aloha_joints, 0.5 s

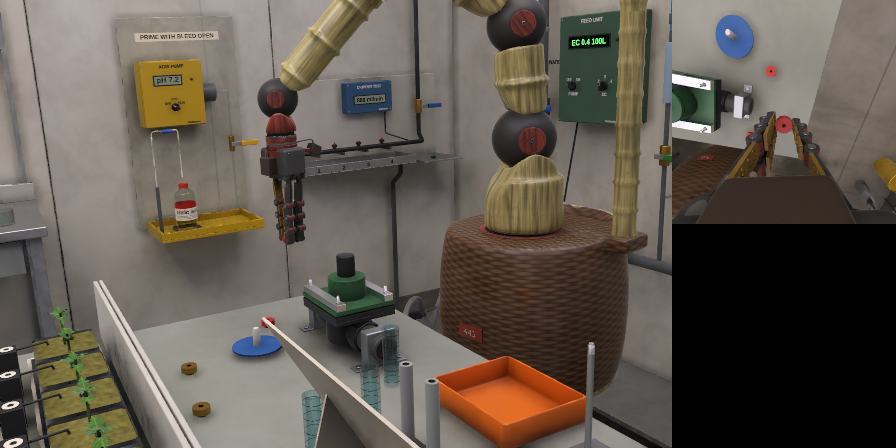R joints 38 4 32 100 1 44 -41, 421 -306 177, -1 1 -100, 4 -100 -1, 25. Torso joints 269. Camera 1183 867 513, -59 -78 -23, -79 61 -5
[0.669, 0.075, 0.561, 1.751, 0.011, 0.765, -0.713, 0.19, 0.269]

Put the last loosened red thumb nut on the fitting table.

[0.672, 0.247, 0.684, 1.705, 0.008, 0.512, 0.226, 0.15, 0.269]
